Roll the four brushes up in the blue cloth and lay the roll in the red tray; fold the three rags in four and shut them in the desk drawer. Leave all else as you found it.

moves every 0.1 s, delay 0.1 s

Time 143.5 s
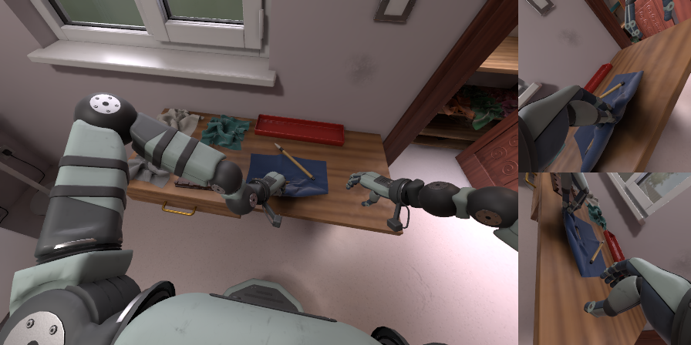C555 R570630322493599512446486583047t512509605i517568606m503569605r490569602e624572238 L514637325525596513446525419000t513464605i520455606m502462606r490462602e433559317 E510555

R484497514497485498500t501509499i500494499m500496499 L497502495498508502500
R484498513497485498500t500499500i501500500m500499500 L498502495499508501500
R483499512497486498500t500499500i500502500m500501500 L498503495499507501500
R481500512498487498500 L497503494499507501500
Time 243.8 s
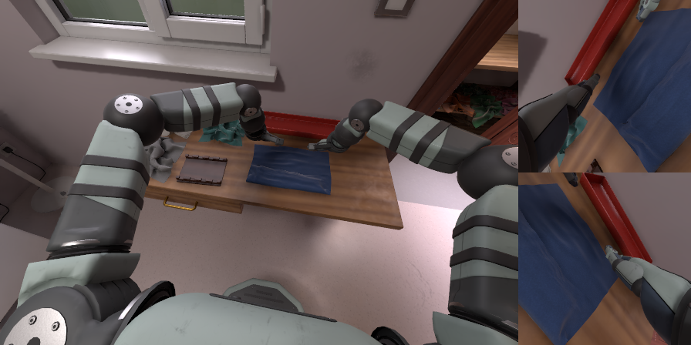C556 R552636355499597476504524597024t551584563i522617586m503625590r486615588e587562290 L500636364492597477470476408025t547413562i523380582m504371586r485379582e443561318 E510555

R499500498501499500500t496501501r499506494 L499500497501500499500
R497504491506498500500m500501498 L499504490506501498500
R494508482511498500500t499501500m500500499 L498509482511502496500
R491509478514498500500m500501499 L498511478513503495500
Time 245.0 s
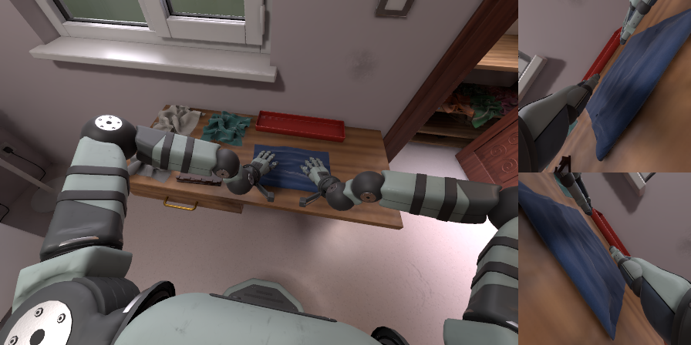C555 R543648341499597525494475597023t547588562i522618585m504629586r485622582e603573280 L502648347510597522462524411025t547413562i523380582m504371586r485379582e427571317 E510555

R490510490511498501500t501499500 L506511488511502496500
R492511492510499501500 L505512488509502496500e527488507
R493516492509499501500t502500500e482510515 L503516489508501496500e546484508
R495518492507499501500e477514518 L502517492507501496500e553489506
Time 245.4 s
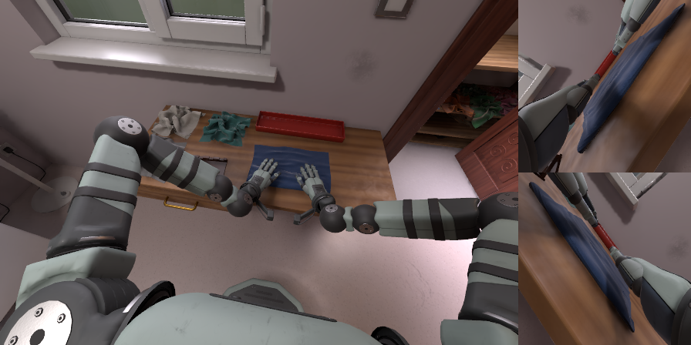C555 R539654337497592539492461592024t546587562i522618585m504629586r485622582e603580280 L505654342516592536461539417025t547413562i523380581m504371586r485379582e431573318 E510555

R498512495505500501500 L501512495e535497503
Le511500500
hold
L499499499
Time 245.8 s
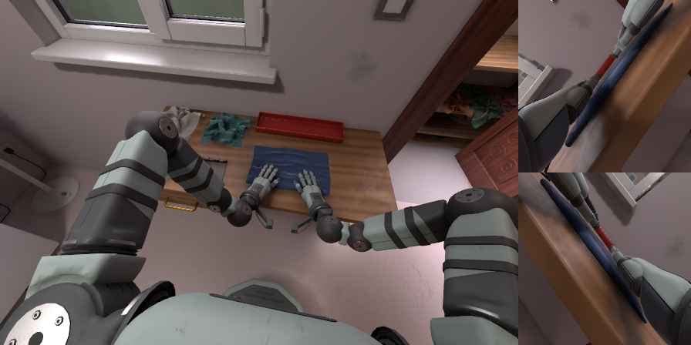C555 R538659336496590544492456590023t547587562i522618584m504629586r485622582e596584285 L505660340519590540462544419025t547413562i523380581m504371586r485379582e446570319 E510555

R499499499500500500500
hold
R500501499 L500501499
R500504499 L500504499
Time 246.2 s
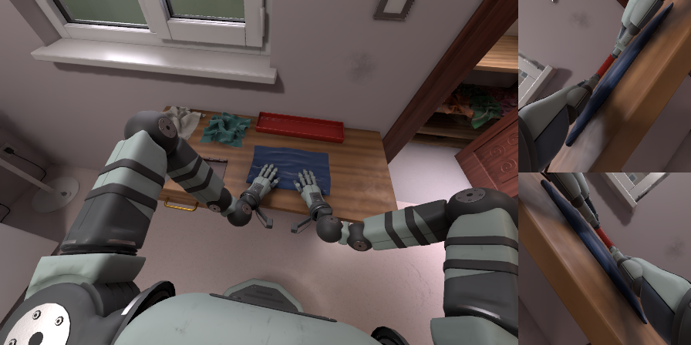C555 R538659336496590544492456590023t547587562i522618584m504629586r485622582e596584285 L505659340519590540462544419025t547413562i523380581m504371586r485379582e446570319 E510555

R499504498 L500505499
hold
hold
hold
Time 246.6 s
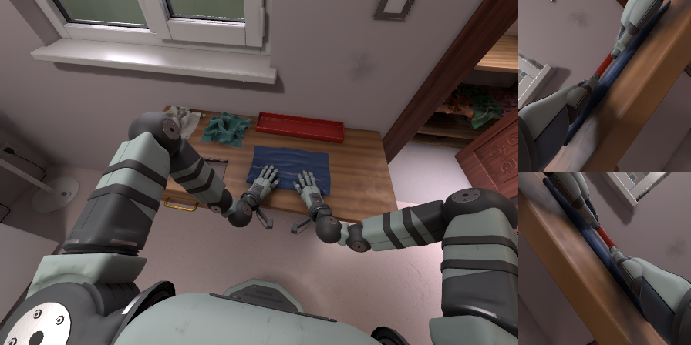C555 R538660336496590544492456590023t547587562i522618584m504629586r485622582e596585285 L505661340519590539462544419025t547413562i523380581m504371586r485379582e447571319 E510555

hold
R500500499 L499500499
R500501499
L499501499
R499501499
R499502499 L500501499
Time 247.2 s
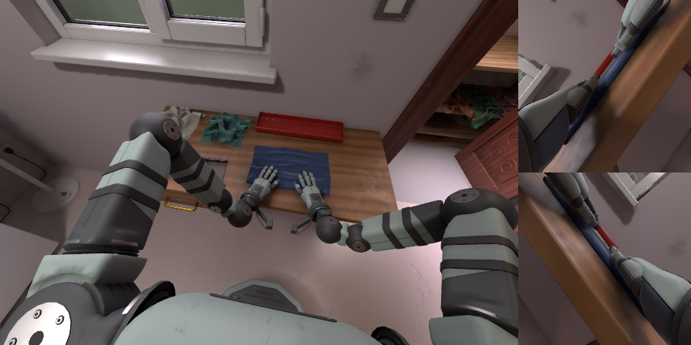C555 R538661336496590544492456590023t547587562i522618584m504629586r485622582e596585285 L505661340519590539462544419025t547413562i523380581m504371586r485379582e447571319 E510555

L500501499
R500502499i500503497 L500501499
R501502502i501503496 L500501503
R501502505i501503496 L501502506
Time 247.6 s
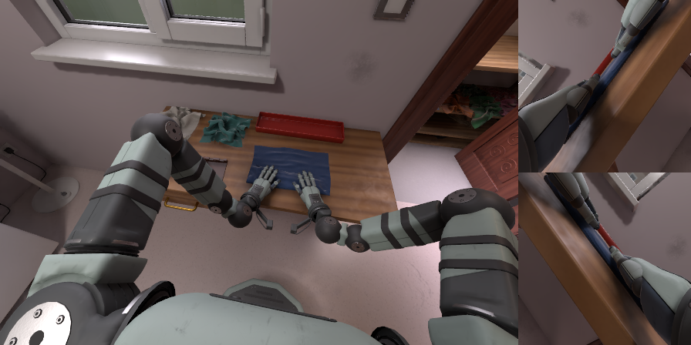C555 R538662336496590544492456590024t547587562i522620582m504629586r485622582e595586286 L505662341519590539462544419025t547413562i523380581m504371586r485379582e448572319 E510555

R501501507i500501499 L501502508
R501501507i500499501 L500501508
R501501507 L500501507
R501502507 L501501507
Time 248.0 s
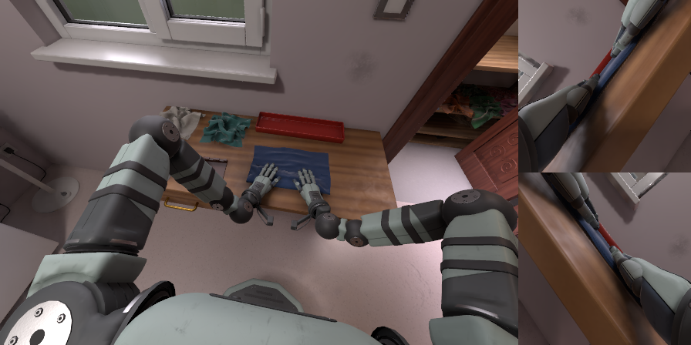C555 R539663340496590544492456590024t547588562i523621581m504629586r485622582e596586285 L506663344519590539462544419025t547413562i523380581m504371586r485379582e446573319 E510555

R501502507t500499501 L501501508
R502502507 L501501508
R502501508 L501501508
R501502508t501499502 L501501508
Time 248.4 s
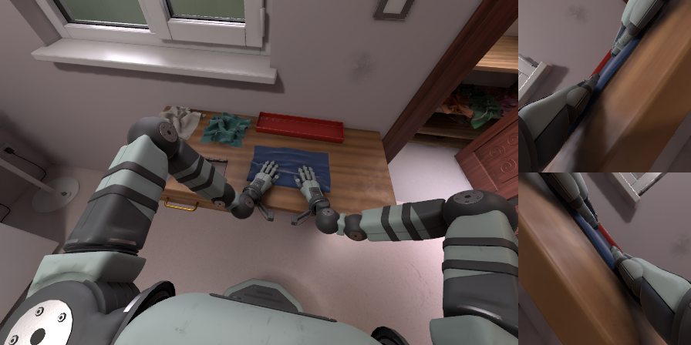C555 R540663343496590544493456589024t546588561i523620581m504629586r485622582e596586285 L507663348519590540462544419024t546412562i523380581m504371586r485379582e445574320 E510555

R501502508 L501501508
R501502506t500499502 L501501507
R501502503t500499502 L500501504t501501501
hold
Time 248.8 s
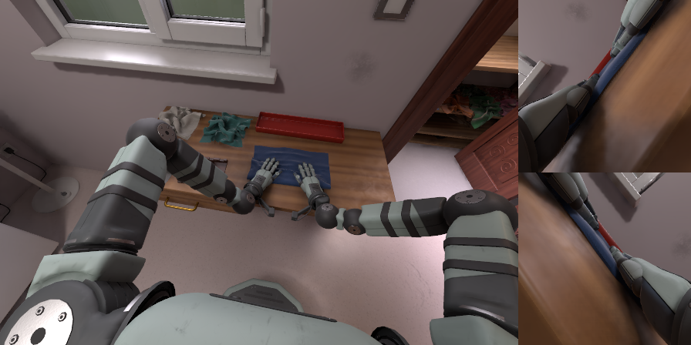C555 R540663347496590544493456589024t546588562i523620581m504629586r485622582e596586285 L507663351520590540462544419024t546412562i523380581m504371586r485379582e444575319 E510555

hold
Rt501498502 Lt500501502
Rt502498502
Rt501498502
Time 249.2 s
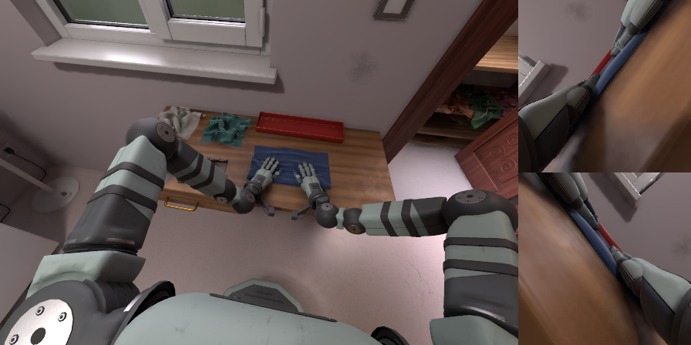C555 R540663347496590544493456589024t546588562i523620581m504629586r485622582e596586285 L507663352520590540462544419024t547413562i523380581m504371586r485379582e444575320 E510555

Lt501501501
hold
Rt500499502
R500502499
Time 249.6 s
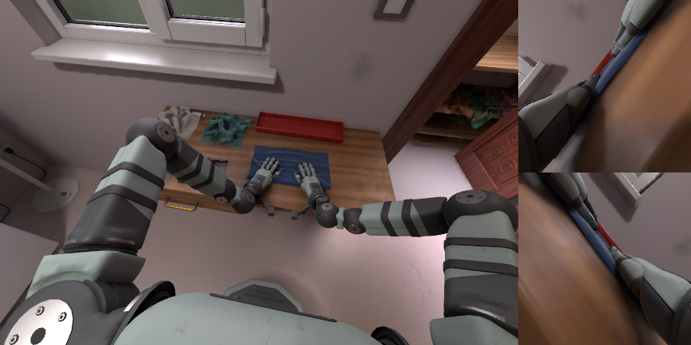C555 R540663347496590544493456589025t546587562i523620581m504629586r485622582e596586285 L507663352520590540462544419025t547413563i523380581m504371586r485379582e444575320 E510555

R501502502 L500501502
R501502506t501499502 L501501506
R502502508 L501502508
R502502508 L501502509
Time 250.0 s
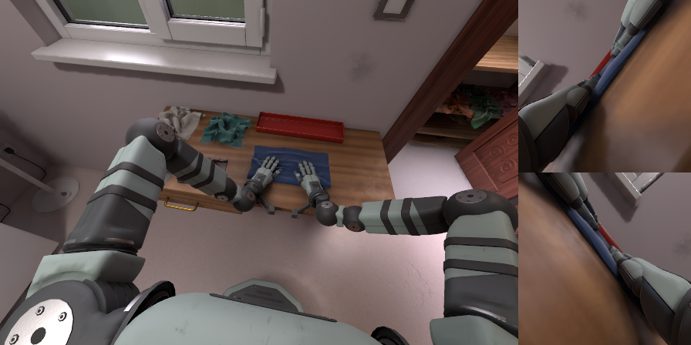C555 R540662349496590544493456589025t547587563i523620581m504629586r485622582e596585285 L508663354520590540462544419025t547413563i523380581m504371586r485379582e444575320 E510555

R502502508t501498502 L501502508
R502502508t500499501 L501502508
R502502508 L501502509
R501503508 L501501509t500501500
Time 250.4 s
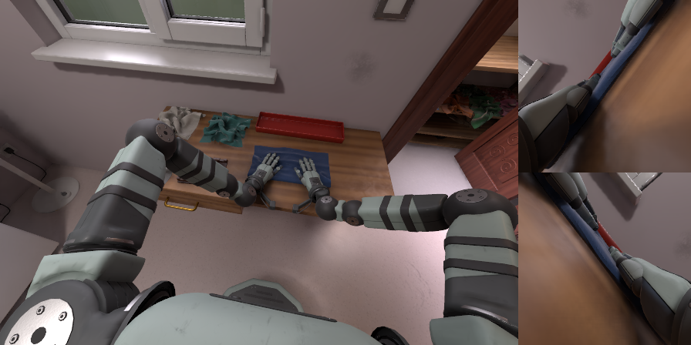C555 R541662353496590544493456589025t547587563i523620581m504629586r485622582e596585286 L508663357520590540462544419025t548413563i523380581m504371586r485379582e444575320 E510555

R501502508 L501501508
R501502508 L501502508t499500501
L501502505
R500502501t500500501 Lt499500501
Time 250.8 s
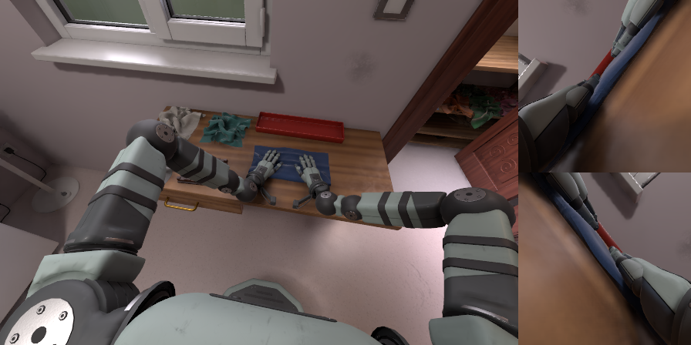C555 R542662356496590544493456589025t547587563i523620581m504629586r485622582e595585286 L509663361520590540462544419025t547413562i523380581m504371586r485379582e444576320 E510555

Rt502499501
Rt500500501
hold
Rt500500501
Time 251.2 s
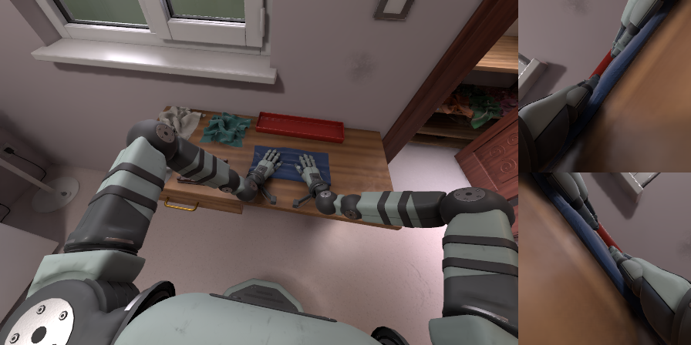C555 R542662357496590544493456589025t547587563i523620581m504629586r485622582e595585286 L509663362520590539462544419025t546413563i523380581m504371586r485379582e444576320 E510555

hold
Rt501499501
Rt499500501
R500502502t500499501 L500502502t501500500
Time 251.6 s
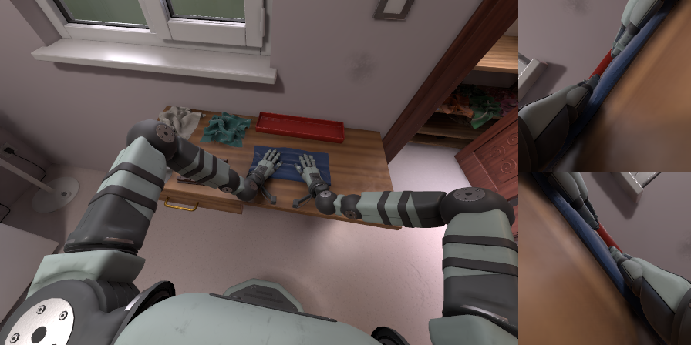C555 R542662357496590544493456589025t547587563i523620581m504629586r485622582e595585286 L509663362520590539462544419025t546413563i523380581m504371586r485379582e444576320 E510555

R501502507 L501501506
R502502510 L501501509
R502502510t501500500 L501501510
R501502510t500500501 L501502511
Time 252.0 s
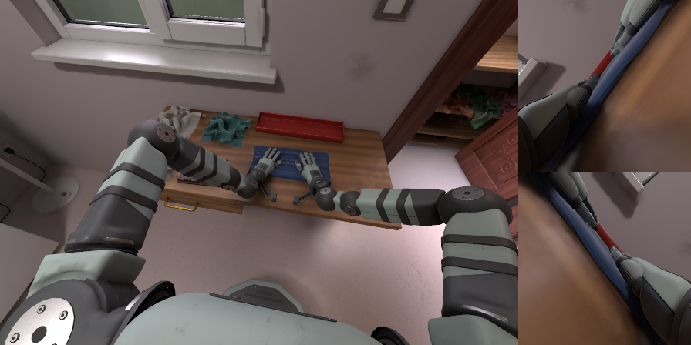C555 R542662360496590544493456590025t547587563i523620581m504629586r485622582e594585287 L509663365519590539462544419025t547413562i523380581m504371586r485379582e444576319 E510555

R501502510 L502501510
R501502510 L502501510t500501501
R501502510t501499500 L501502510
R502502510 L501502510t500501501
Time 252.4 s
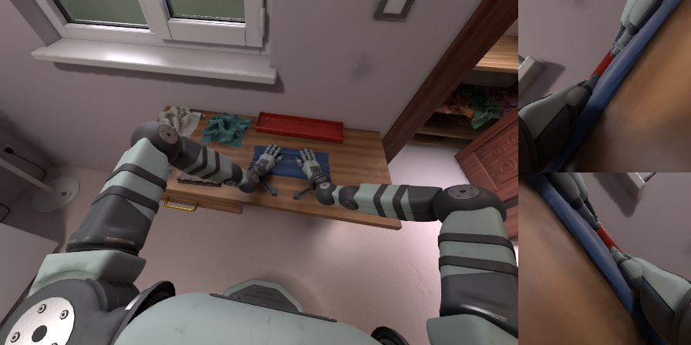C555 R543662365496590544493456590025t546587563i523620581m504629586r485622582e593585288 L510663369519590539462544419024t547413562i523380581m504371586r485379582e445577319 E510555

R502502510t501500500 L502501510
R501502510 L502502510t501501501
R501502510 L501502510t500500501
R501502510 L501501509t502501501
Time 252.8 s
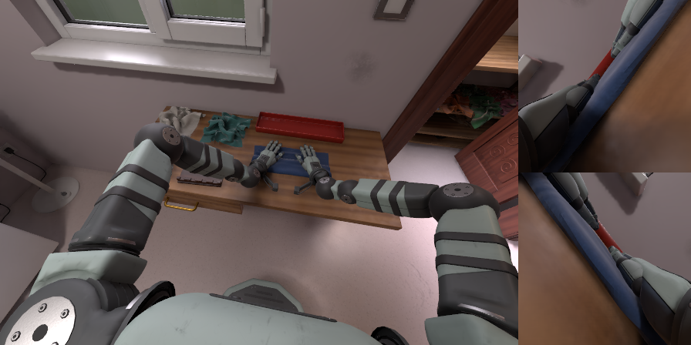C555 R544662369496590543493456590025t548587563i523620581m504629586r485622582e591586289 L511663374520590539462544419025t547413562i523380581m504371586r485379582e446578319 E510555

R502502510 L502501509t499500500
R502502510t499500500 L502502510
R501502510 L502501510
R501501510 L502501510t499500500
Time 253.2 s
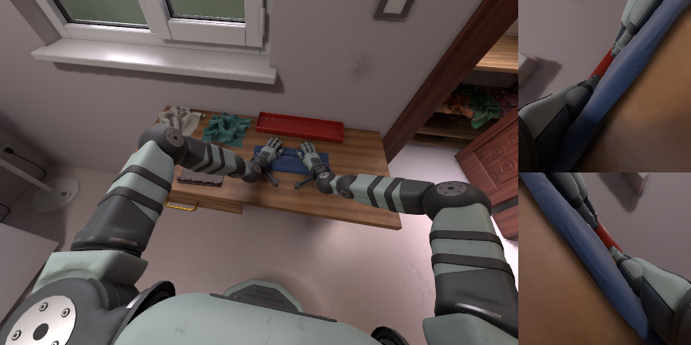C555 R545662373496590543493456590025t547587563i523620581m504629586r485622582e589586290 L512663378519590539462544419025t546413563i523380581m504371586r485379582e448579319 E510555

R501501510 L502502510
R501501507t501500500 L502502507t501500500
Lt501500500
hold
